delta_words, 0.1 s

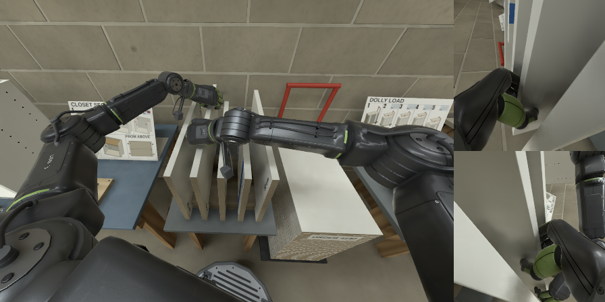R -77 351 391, 3 72 69, -100 0 5, 23, tips 16 31 122, 21 67 124, 4 70 124, -12 72 122, -27 74 109. L -69 352 621, 5 73 69, -100 1 5, 23, tips 15 -30 123, 21 -67 124, 4 -70 125, -12 -72 122, -27 -74 109. Base. Head 21 46. Camera 633, 0 72 70, 100 0 0

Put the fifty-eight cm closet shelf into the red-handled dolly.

R right 0 open 12t499491502i500504501m500502501r500500500l500499500 L right 0 open 12t500509502i500496501m500499500r500500500l500501500 B500500500
